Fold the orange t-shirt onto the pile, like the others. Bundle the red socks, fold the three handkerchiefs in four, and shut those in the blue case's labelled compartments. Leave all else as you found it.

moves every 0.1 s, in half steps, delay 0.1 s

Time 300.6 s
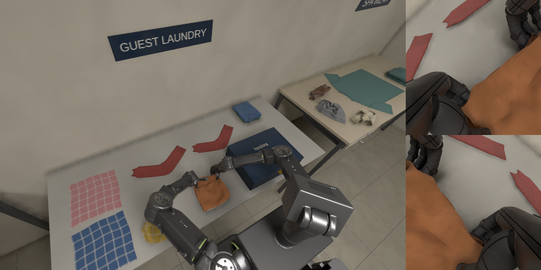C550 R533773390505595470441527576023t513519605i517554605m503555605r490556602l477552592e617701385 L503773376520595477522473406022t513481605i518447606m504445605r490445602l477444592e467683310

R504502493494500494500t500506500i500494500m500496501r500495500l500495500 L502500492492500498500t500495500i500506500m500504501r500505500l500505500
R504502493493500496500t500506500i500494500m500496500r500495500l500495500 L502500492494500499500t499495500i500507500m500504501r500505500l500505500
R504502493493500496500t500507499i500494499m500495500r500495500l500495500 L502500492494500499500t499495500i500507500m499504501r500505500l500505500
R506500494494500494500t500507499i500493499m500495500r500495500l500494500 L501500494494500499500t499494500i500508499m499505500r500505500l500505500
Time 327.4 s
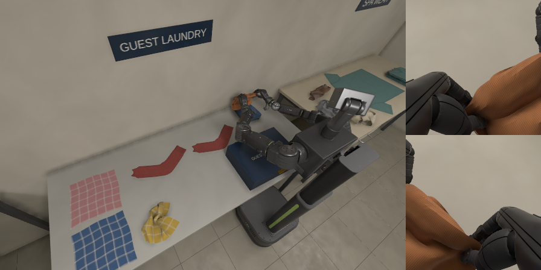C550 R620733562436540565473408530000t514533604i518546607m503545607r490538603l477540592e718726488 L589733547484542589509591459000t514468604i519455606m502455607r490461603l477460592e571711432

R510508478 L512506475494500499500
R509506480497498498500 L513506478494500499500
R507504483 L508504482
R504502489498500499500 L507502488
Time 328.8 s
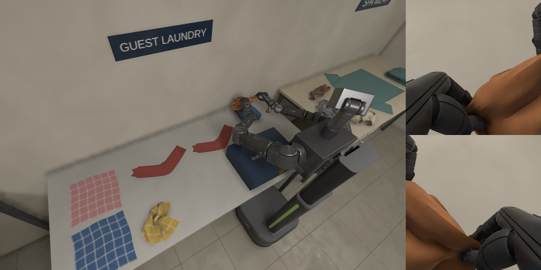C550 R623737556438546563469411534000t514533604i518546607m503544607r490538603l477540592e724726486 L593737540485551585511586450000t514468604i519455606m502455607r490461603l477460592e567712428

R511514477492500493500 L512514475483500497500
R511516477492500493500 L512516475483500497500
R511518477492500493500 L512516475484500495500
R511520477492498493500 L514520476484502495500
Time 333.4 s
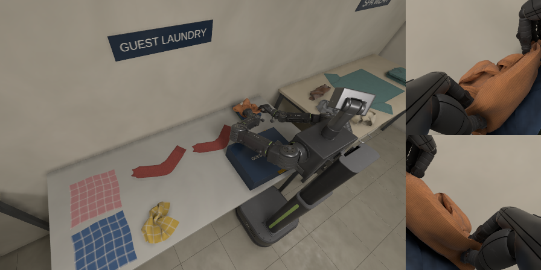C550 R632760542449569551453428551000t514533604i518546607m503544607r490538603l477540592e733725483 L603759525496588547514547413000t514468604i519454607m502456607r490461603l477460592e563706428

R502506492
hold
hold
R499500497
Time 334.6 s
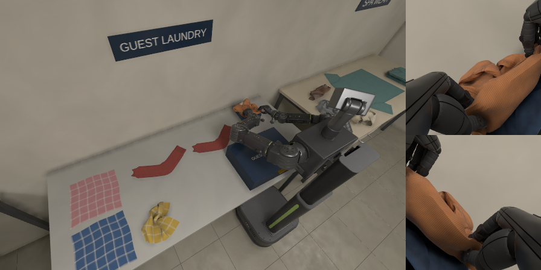C550 R632762541449569551453428551003t514533604i518549607m503548606r489546602l476548593e733725483 L603759525496588547514547413000t514468604i519454607m502456607r490461603l477460592e563706428

Rt499488501i499509498m500510499r500510500l501510499
Rm500505500r500506500
Rt500497500i500502500m500501500
Rt500498500i500499500m500499500
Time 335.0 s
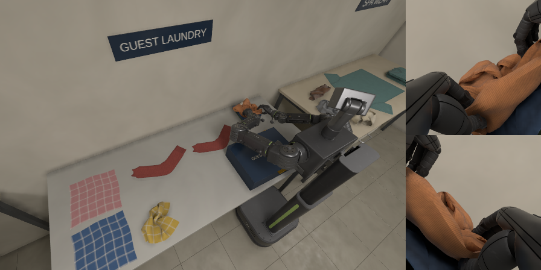C550 R632761541449569551453428551020t513524604i517557605m503557605r489555602l477557592e733725483 L603759525496588547514547413000t514468604i519454607m502456607r490461603l477460592e563706428

Rt500498500
Ri500499500
hold
hold
Rt499498501
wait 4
R503500495498500499500
R507500488
R512500479498500496500
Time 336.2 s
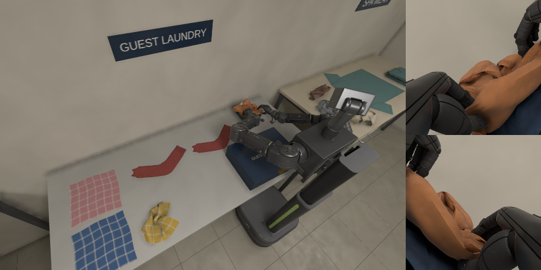C550 R632762541449570550453428552020t512523605i517556605m503556605r489556602l477558592e733725483 L603759525496588547514547413000t514468604i519454607m502456607r490461603l477460592e563706428

R518500473496500495500
R519500472494500494500
R519500472494500494500
R519498472494498494500
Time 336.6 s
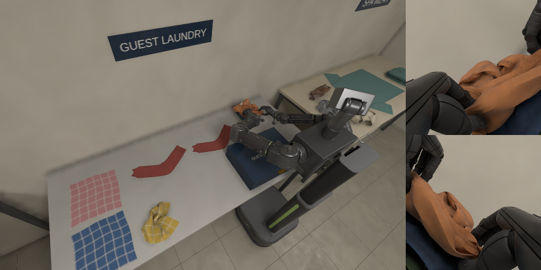C550 R636762537451572549451431554019t512524605i517556605m503556605r489556602l477558592e737723482 L603759525496588547514547413000t514468604i519454607m502456607r490461603l477460592e563706428

R520496470494498494500
R519492472494500494500t500499500
R519490472492500493500t501501500
R516492477492500493500
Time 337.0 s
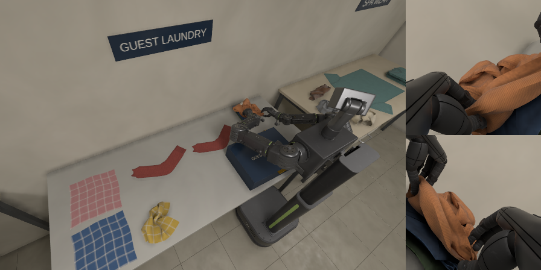C550 R639761531454576545449435556021t512522605i517556605m503556605r489556602l477558592e742719482 L603759525496588547514547413000t514468604i519454607m502456607r490461603l477460592e563706428

R511494481494500494500
R507496488
hold
hold
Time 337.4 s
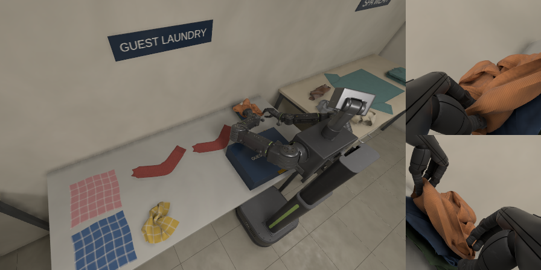C550 R641761529456579543447438558020t513523605i517556605m503556605r489556602l477558592e743717482 L603759525496588547514547413000t514468604i519454607m502456607r490461603l477460592e563706428

hold
R500480500496496495500t500497500i500502500m500502500r500503500l500502500
R501460503492492491500t500492500i500508500m500508500r500508500l500508500
R499442506487484486500t500491500i500509500m500510500r500510500l500510500e505430531
R495434509483480481500e501418535
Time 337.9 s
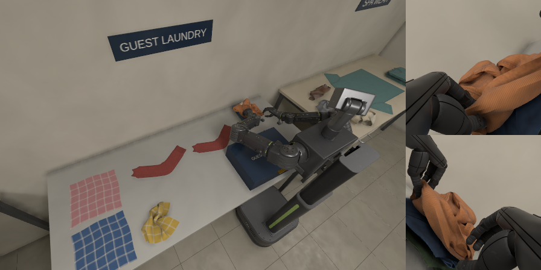C550 R641758529457581540444441558025t513521605i517558605m503558605r489559602l476560592e744715483 L603759525496588547514547413000t514468604i519454607m502456607r490461603l477460592e563706428

R487432511481478477500i500504500e490414538
R477434512481476477500m500501500e474410541
R463442516482476476500e456414544
R450450522485476475500
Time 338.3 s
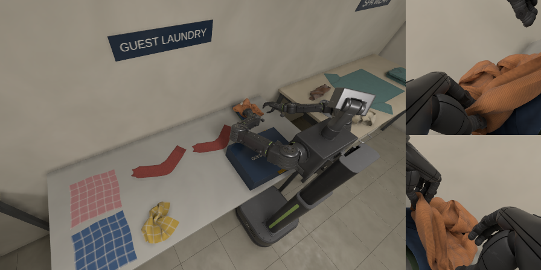C550 R640748531463589526431454556039t513514605i517565605m503566605r489566602l476568592e743700489 L603759525496588547514547413000t514468604i519454607m502456607r490461603l477460592e563706428

R438458524487476471500
R429462526488476472500
R427468527488476472500
R425472526490476473500
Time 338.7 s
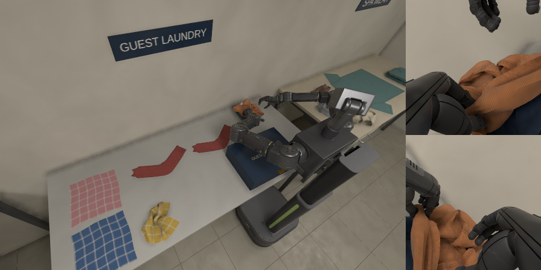C550 R629740536476596512416474547039t513514605i517566605m503566605r489566602l476568592e725682499 L603759525496588547514547413000t514468604i519454607m502456607r490461603l477460592e563706428

R423480525491478476500
R421488521491482479500
R420500518492486482500
R421508517494488483500
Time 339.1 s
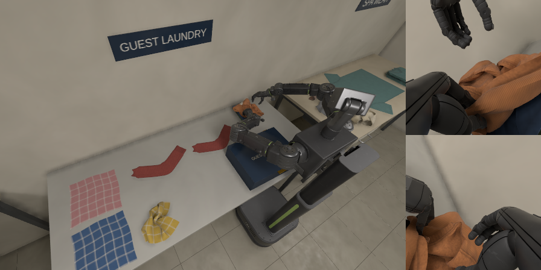C550 R616737541490599504408489537039t513514605i517566605m503566605r489566602l476568592e706680502 L603759525496588547514547413000t514468604i519454607m502456607r490461603l477460592e563706428

R425514514496490484500
R427514513496490486500
R436514511495492488500
R447514508496494491500
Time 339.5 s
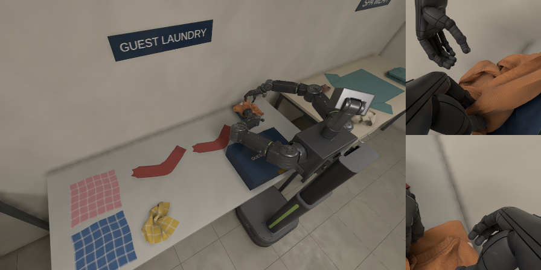C550 R602739544500600500405500530039t513514605i517566605m503566605r489566602l476568592e686685500 L603759525496588547514547413000t514468604i519454607m502456607r490461603l477460592e563706428

R467510504
R487506499
R499502497503500499500
hold
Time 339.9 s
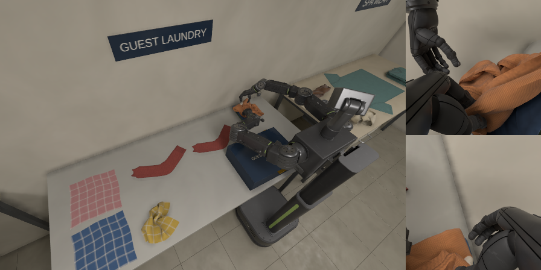C550 R597741545503600498404503528039t513514605i517566605m503566605r489566602l476568592e678687497 L603759525496588547514547413000t514468604i519454607m502456607r490461603l477460592e563706428

hold
hold
hold
hold
R505498496
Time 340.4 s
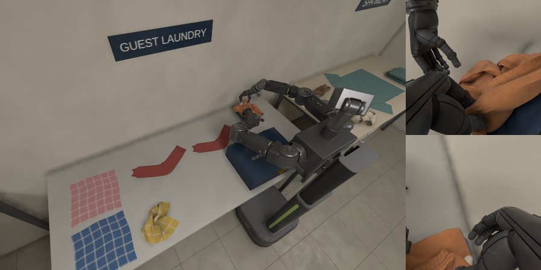C550 R597741545503600499404503528039t513514605i517566605m503566605r489566602l476568592e678687497 L603759525496588547514547413000t514468604i519454607m502456607r490461603l477460592e563706428

hold
hold
hold
hold
R500506496
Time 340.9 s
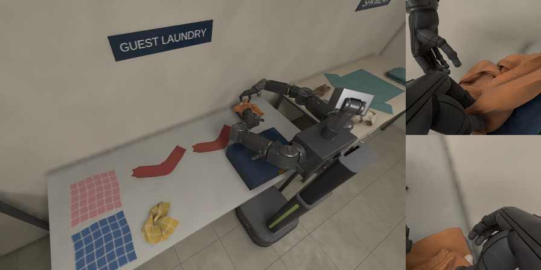C550 R597741545503600499404503528039t513514605i517566605m503566605r489566602l476568592e678687497 L603759525496588547514547413000t514468604i519454607m502456607r490461603l477460592e563706428

R502514497
R501524498
R503532499
R503536499
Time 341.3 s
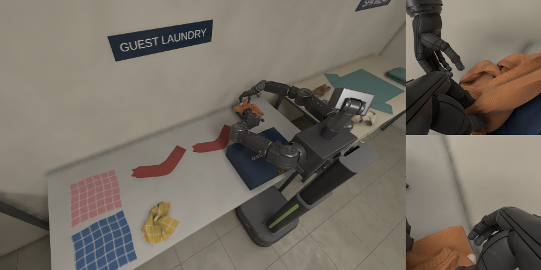C550 R597744545503600499404503528039t513514605i517566605m503566605r489566602l476568592e678688497 L603759525496588547514547413000t514468604i519454607m502456607r490461603l477460592e563706428

R502536497
R502536497
R501536498
R503532499
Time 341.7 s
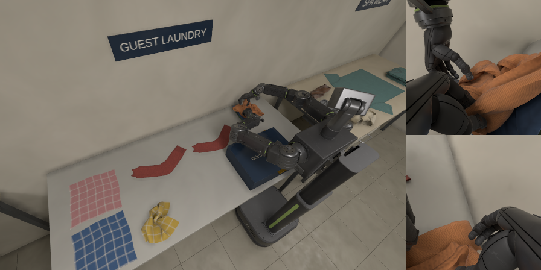C550 R597752546503600499404503528039t513514605i517566605m503566605r489566602l476568592e676693496 L603759525496588547514547413000t514468604i519454607m502456607r490461603l477460592e563706428

R503522499
R502512497
hold
hold
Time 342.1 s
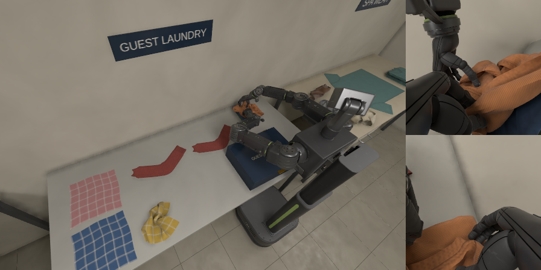C550 R597755546503600499404503528039t513514605i517566605m503566605r489566602l476568592e675695495 L603759525496588547514547413000t514468604i519454607m502456607r490461603l477460592e563706428

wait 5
Rt500506500i500495500m500495500r500495500l500495500
R503496495
Rt500506500i500495500r500495500
Rt500505500i500495500m500495500r500494500l500495500
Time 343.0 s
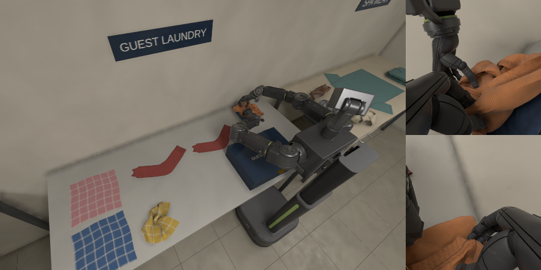C550 R597755546503600499404503528031t513518605i517561605m503562605r489562602l476564592e675695495 L603759525496588547514547413000t514468604i519454607m502456607r490461603l477460592e563706428

R504498498t500505500i500495500m500495500r500494500l500495500
Rt500505500i500495500r500494500l500495500
Rt500505500i500495500m500495500r500494500l500495500
Rt500505499i500495500m500495500r500494500l500495500
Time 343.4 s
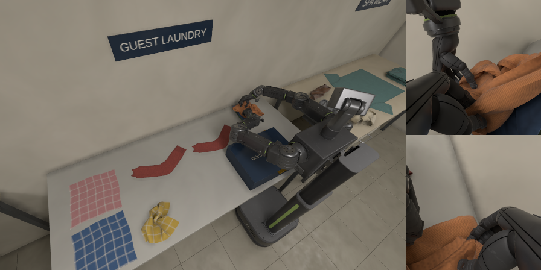C550 R597755546503600499404503528019t513524605i517555605m503556605r489555602l476558592e675695495 L603759525496588547514547413000t514468604i519454607m502456607r490461603l477460592e563706428

Rt500505500i500495500m500495500r500494500l501494500
Rt500505500i500495500m500495500r500494500l501494500
Ri500495500m500495500r500494500l500494500
Rt500505500i500495500m500495500r500494500l500495500
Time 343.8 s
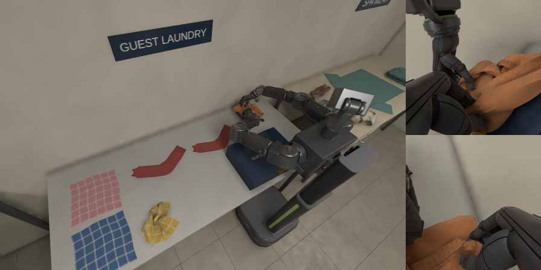C550 R598755546503600499404503528008t513530605i517549605m503550605r489547603l477551592e675695495 L603759525496588547514547413000t514468604i519454607m502456607r490461603l477460592e563706428

Rt500506500i500495500m500495500r500494499l500495500
Rt500506500i500494500m500495500r500494499l500494500
Rt500506500i500494500m500495500r500494500l500494500
Rt500508499i500493498m500494500l500494500
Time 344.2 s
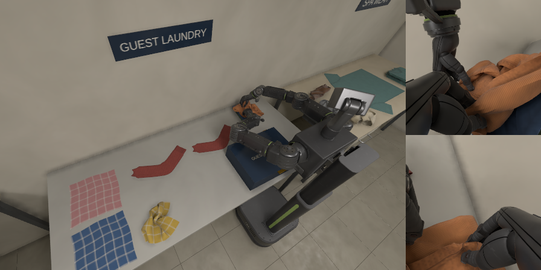C550 R598755546503600499404503528000t513533605i518546606m503545606r489541602l477545592e675695495 L603759525496588547514547413000t514468604i519454607m502456607r490461603l477460592e563706428

Ri500493498m500494500
Rt501513496m500496498
Rt503532485i498482492m501490494
Rt507547471i496473486m502486491
Rt508550465i496471483m502484491
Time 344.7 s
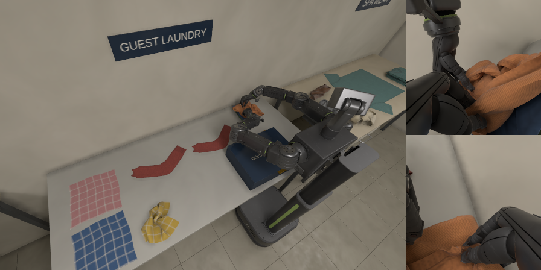C550 R598755546503600499404503528000t513535606i518544606m502542606r489538603l477540592e675695495 L603759525496588547514547413000t514468604i519454607m502456607r490461603l477460592e563706428

hold
hold
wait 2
R503498495
hold
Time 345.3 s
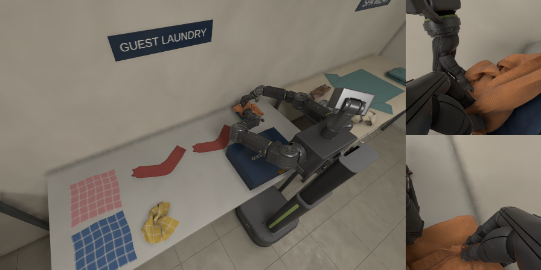C550 R598755546503600499404503528000t513536605i519544606m503542606r489538603l477540592e676695496 L603759525496588547514547413000t514468604i519454607m502456607r490461603l477460592e563706428

hold
R504498498
hold
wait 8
R505490496e503490499
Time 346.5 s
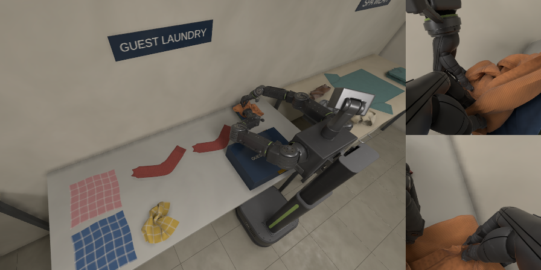C550 R598755546503600499404503528000t513536605i519544606m503542606r489538603l477540592e676695496 L603759525496588547514547413000t514468604i519454607m502456607r490461603l477460592e563706428

R508482493501500503500e514484508
R511474493501500505500
R514472492502500508500
R516468493502500508500
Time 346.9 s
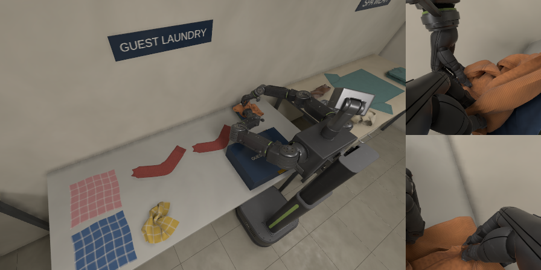C550 R599751545500600500404501528000t513536605i519544606m503542606r489538603l477540592e681692498 L603759525496588547514547413000t514468604i519454607m502456607r490461603l477460592e563706428

R518468492501500510500
R521470491503502511500
R527474490504502514500
R530476488505504515500
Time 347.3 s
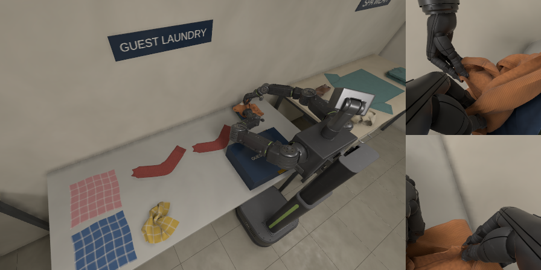C550 R602747545494600502404494529000t513536605i519544606m503542606r489538603l477540592e690689500 L603759525496588547514547413000t514468604i519454607m502456607r490461603l477460592e563706428

R533476487504504516500
R530478488503504515500
R529480489503502515500
R525482489502502513500
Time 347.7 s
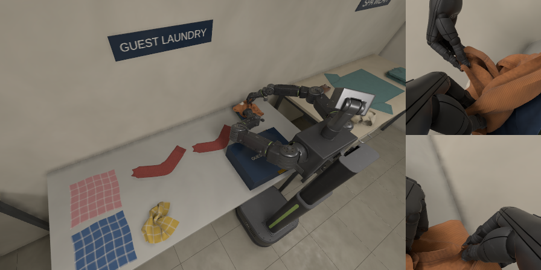C550 R607743543486599505406485531000t513536605i519544606m503542606r489538603l477540592e699687502 L603759525496588547514547413000t514468604i519454607m502456607r490461603l477460592e563706428

R522486490503502511500
R514490492
hold
hold
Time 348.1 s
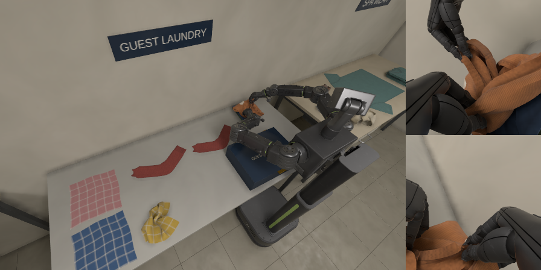C550 R610741542480598507407479531000t513536605i519544606m503542606r489538603l477540592e706685502 L603759525496588547514547413000t514468604i519454607m502456607r490461603l477460592e563706428

hold
hold
hold
R499500497t508548465
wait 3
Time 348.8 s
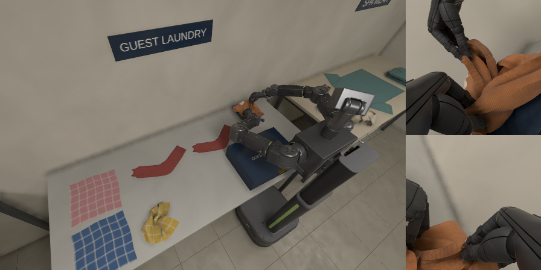C550 R610741542480598506407479531000t513536605i519544606m503542606r489538603l477540592e706686502 L603759525496588547514547413000t514468604i519454607m502456607r490461603l477460592e563706428

Lt506457470i495531482
Lt503466481i497522489m502509494r499496500l499496500
Lt500490496i499503498m501496498r500490500l498489501
Lt498508500i499491499m501489499r499483500l499481501
Lt498511500i500489498m500488498r500487500l500485500
Lt498514500i499489498m500489499
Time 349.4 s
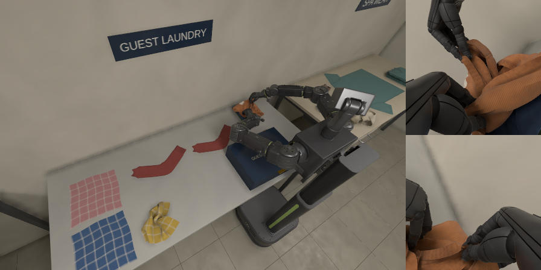C550 R610741542480598506407479531000t513536605i519544606m503542606r489538603l477540592e706686502 L603759525496588547514547413004t514468604i518451606m504451606r489453602l475450593e563706428

Lt499509500i500493499m500495500r501495500l502497499
Lt500502500i500499500m500499500
hold
Lt501491499i500501500r500502500l500503500
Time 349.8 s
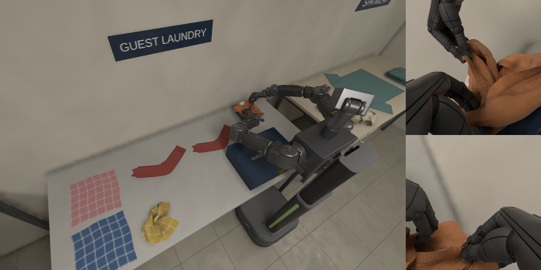C550 R610741542480598506407479531000t513536605i519544606m503542606r489538603l477540592e706686502 L603759525496588547514547413026t512480604i518441605m504442605r490443602l477441592e563706428

Lt501483496i500504499m500502499
Lt502477493i499509498m500505499
Lt502484495i500507499m500504499
Lt501495499i500503500r500502500l500502500
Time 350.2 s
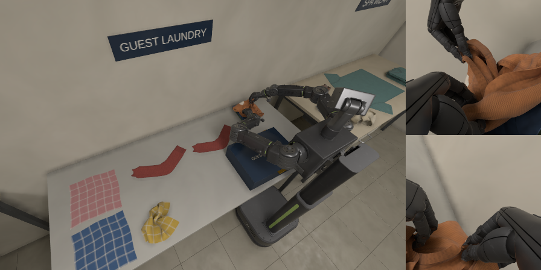C550 R610741542480598506407479531000t513536605i519544606m503542606r489538603l477540592e706686502 L603759525496588547514547413009t513466601i518446604m504444604r490445602l477444592e563706428

Lt500501501i500502500m500501500r500503500l500503500
Lt499503502i500501500
Lt499504502r500503500l500502500
Li500499500l500502500
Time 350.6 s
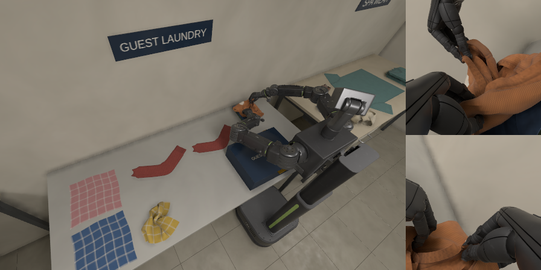C550 R610741542480598506407479531000t513536605i519544606m503542606r489538603l477540592e706686502 L603759525496588547514547413006t514465602i518446605m504446604r490448602l477446592e563706428

Lt500503501m500500501
hold
L502498492498500499500t500502501
L504496486t500502500r500501500
L507496481496500500500
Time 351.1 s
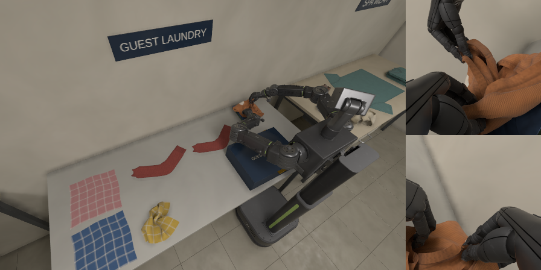C550 R610741542480598506407479531000t513536605i519544606m503542606r489538603l477540592e706686502 L603759524496588547514547413012t513470604i518445605m504446605r490450602l477448592e563706427

L509494477493500500500t500501500l500501500
L512494475489500498500
L513490473489500498500
L514488471488500497500
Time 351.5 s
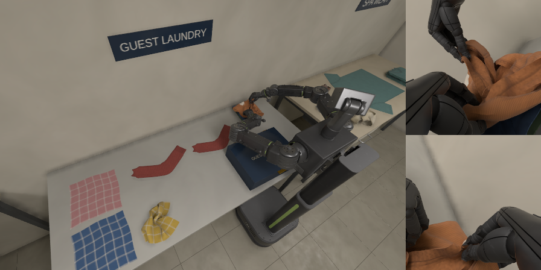C550 R610741542480598506407479531000t513536605i519544606m503542606r489538603l477540592e706686502 L604759521496590543515544411013t513471604i518445605m504446605r490450602l477449592e562704427

L513486470488500497500
L513482470486500496500e492468502
L508474470483500497500
L503464471483502497500
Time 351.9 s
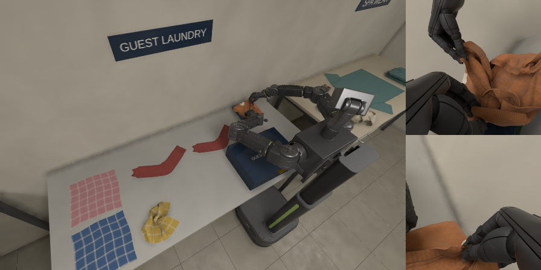C550 R610741542480598506407479531000t513536605i519544606m503542606r489538603l477540592e706686502 L607757516497593537515537408013t513471604i518445605m504446605r490450602l477449592e560701427

L495452469480506498500
L489444468480510498500
L480436467479510497500t500507500i500498500m500497500r500492500l500493500
L473432466480514498500e469430473
